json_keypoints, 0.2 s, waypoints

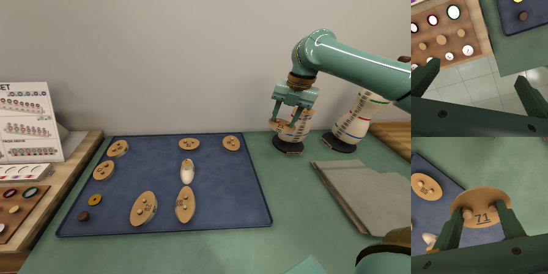R 452 -438 220, 0 2 -100, -84 -54 -1, 49. L 517 386 262, 0 0 -100, -78 -62 0, 110. Base. Camera 168 -33 521, 69 -29 -66, -39 -92 0
{"right": {"points": [452.3, -441.2, 339.6, 481.0, -419.6, 220.1, 423.4, -456.9, 219.3]}, "left": {"points": [517.9, 386.4, 381.7, 466.5, 346.0, 261.9, 568.4, 426.8, 261.5]}, "base": [0.0, 0.0, 0.000]}

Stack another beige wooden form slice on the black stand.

{"right": {"points": [469.4, -500.1, 360.2, 490.1, -477.8, 240.4, 448.6, -519.3, 239.9]}, "left": {"points": [518.1, 386.3, 381.6, 466.6, 345.9, 261.9, 568.5, 426.7, 261.4]}, "base": [-0.1, -0.1, 0.000]}
